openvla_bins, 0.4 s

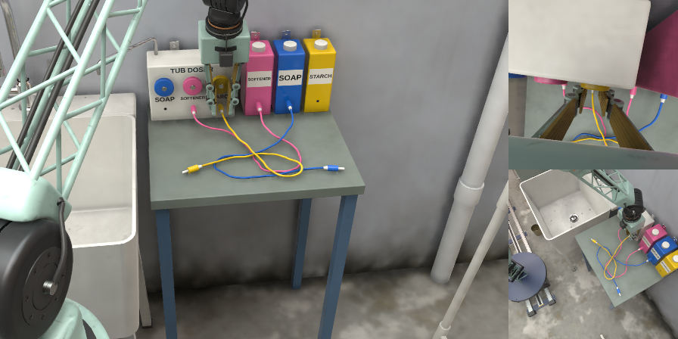R -87 -173 1616, -6 69 72, 99 -7 15, 29. Base. Camera 926, 4 -79 -62

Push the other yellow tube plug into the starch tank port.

127 121 89 130 104 109 43 128 128 128
